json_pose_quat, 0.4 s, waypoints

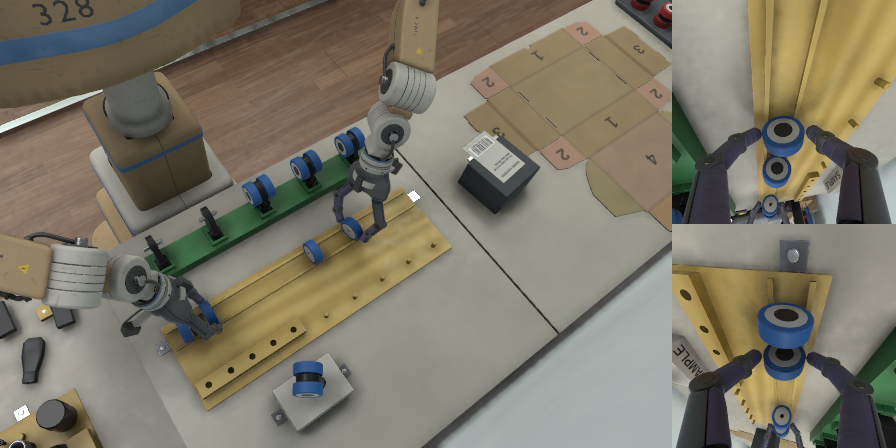R 425 -90 31, 17 37 -91, -98 1 -18, 52, tips 0 -34 146, 0 34 146. L 425 239 31, 22 -35 -91, 97 16 17, 52, tips 0 34 146, 0 -34 147. Base. Camera 746 -135 942, -33 34 -88, 58 81 9
{"right": {"position": [0.425, -0.090, 0.031], "rotation": [0.194, -0.699, 0.685, 0.070], "gripper": 0.052, "thumb": [0.000, -0.034, 0.146], "index": [0.000, 0.034, 0.146]}, "left": {"position": [0.425, 0.239, 0.031], "rotation": [0.200, 0.645, 0.735, -0.059], "gripper": 0.052, "thumb": [0.000, 0.034, 0.146], "index": [0.000, -0.034, 0.147]}, "base": [0.000, 0.000, 0.000]}

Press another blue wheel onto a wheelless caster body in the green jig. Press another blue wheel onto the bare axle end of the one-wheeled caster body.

{"right": {"position": [0.425, -0.090, 0.033], "rotation": [0.197, -0.698, 0.685, 0.073], "gripper": 0.039, "thumb": [0.000, -0.028, 0.146], "index": [0.000, 0.028, 0.146]}, "left": {"position": [0.425, 0.239, 0.035], "rotation": [0.199, 0.645, 0.736, -0.060], "gripper": 0.029, "thumb": [0.000, 0.025, 0.146], "index": [0.000, -0.025, 0.146]}}
